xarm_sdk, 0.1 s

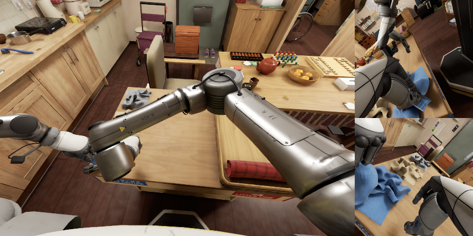R 366 204 87, 0 0 -100, 99 17 0, 28, tips 14 20 134, 16 81 135, 6 47 80, -10 44 71. L 347 380 82, 1 0 -100, -11 99 0, 0, tips 17 -40 135, 18 -55 135, 7 -48 68, -11 -47 60. Base. Camera 130 9 638, 63 4 -77, 7 -100 0
right.set_servo_cartesian([365.7, 204.4, 86.8, -179.9, 0.3, 99.7])
right.set_gripper_position(233)
right.move_thumb(13.5, 19.7, 133.9)
right.move_index(16.1, 81.4, 134.9)
right.move_middle(6.5, 47.4, 80.0)
right.move_ring(-10.4, 43.7, 71.4)
left.set_servo_cartesian([346.7, 380.4, 81.8, -180.0, 0.4, -173.8])
left.set_gripper_position(0)
left.move_thumb(16.8, -40.0, 134.7)
left.move_index(18.1, -55.1, 135.5)
left.move_middle(6.8, -48.3, 67.9)
left.move_ring(-10.8, -46.7, 60.5)
base.move(0.0, 0.0, 0.0)

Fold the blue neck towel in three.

right.set_servo_cartesian([365.7, 204.4, 86.7, -179.9, 0.3, 99.7])
right.set_gripper_position(234)
right.move_thumb(13.2, 19.6, 133.7)
right.move_index(15.9, 81.4, 134.8)
right.move_middle(6.4, 47.4, 80.1)
right.move_ring(-10.4, 43.7, 71.5)
left.set_servo_cartesian([345.9, 391.6, 91.4, -179.9, 0.3, -173.2])
left.set_gripper_position(3)
left.move_thumb(21.7, -78.7, 114.7)
left.move_index(25.9, -17.7, 112.5)
left.move_middle(6.8, -48.0, 68.6)
left.move_ring(-10.8, -46.8, 60.5)
base.move(0.0, 0.2, 0.0)
